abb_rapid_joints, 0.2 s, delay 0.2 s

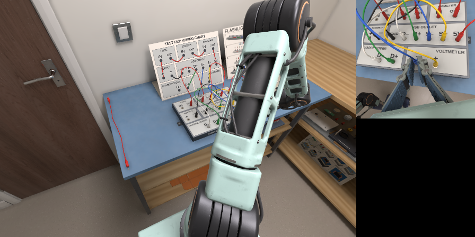R joints 41 45 -31 105 74 64 -137, 395 -375 84, 57 23 -79, 34 -94 -3, 10. Torso joints 369. Base. Camera -9 104 683, 61 -27 -75, -41 -91 0
MoveAbsJ [41.3,45.4,-30.9,105.1,73.9,63.7,-137.0], vmax, fine, tool0;
g_MoveTo 10.5;
Set_torso [369.4];
Set_base [0.0,0.0,0.0];

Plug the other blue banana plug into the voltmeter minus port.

MoveAbsJ [41.2,47.3,-30.3,104.6,74.6,62.1,-137.7], vmax, fine, tool0;
g_MoveTo 0.3;
Set_base [0.0,-0.2,0.0];
